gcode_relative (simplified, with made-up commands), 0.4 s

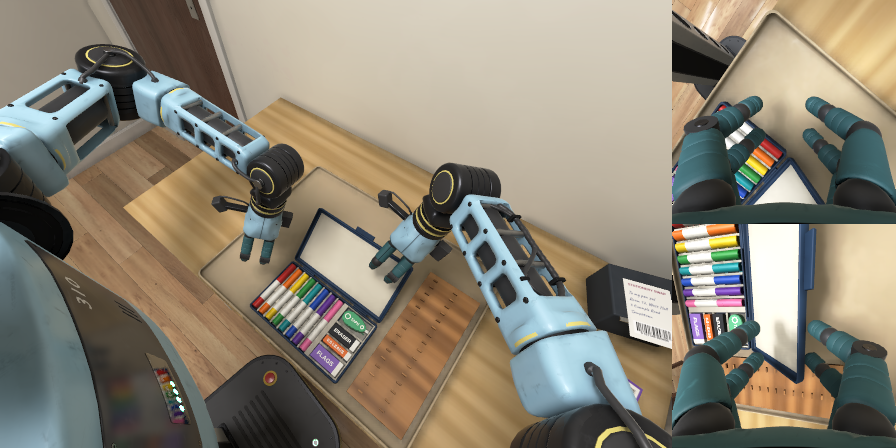R 472 -29 894, -24 23 -94, 97 15 -21, 44, tips 19 -30 131, 19 30 131, -19 29 131, -19 -30 131. L 306 189 867, -31 19 -93, 67 74 -7, 39, tips 19 28 131, 19 -28 131, -19 -28 131, -19 28 131. Base. Camera 225 -176 1431, 35 43 -83, 75 -67 -3

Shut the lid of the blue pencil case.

T1 G91 G1 X-81.9 Y24.3 Z22.1 A-4.3 B-10.7 C1.0 S43.5
T1 M100 (middle) 0.0 1.8 0.3
T2 G91 G1 X-15.4 Y64.4 Z1.3 A2.6 B2.6 C15.4 S39.2
